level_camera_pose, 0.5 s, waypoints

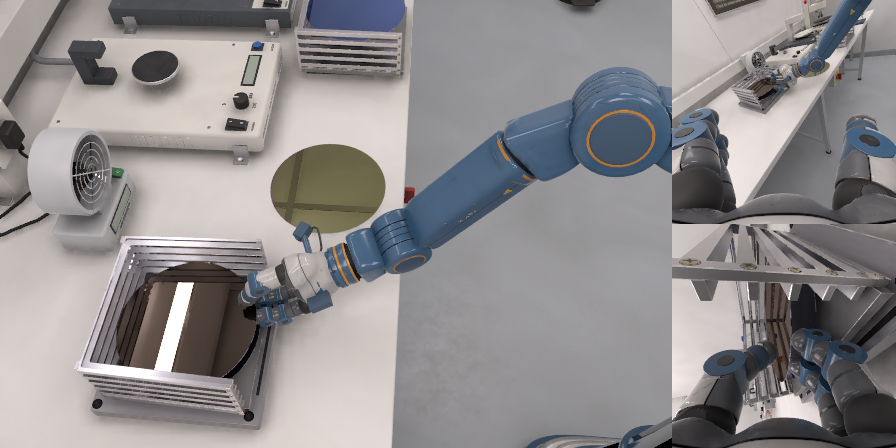R -149 766 409, -93 28 -24, 27 96 7, 11, tips 0 -18 116, 15 16 117, -15 16 117. L 173 598 52, -55 23 80, 83 28 49, 115, tips 0 72 116, 15 -71 117, -15 -71 117. Camera 842, -4 82 57, 100 5 0
R463691352407528476527596507011t500500500i500500500m500500500 L543649263445523580583528549115t500500500i500500500m500500500

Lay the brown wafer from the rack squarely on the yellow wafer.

R460690352407528476527596507011t500501499i500499500m500499500
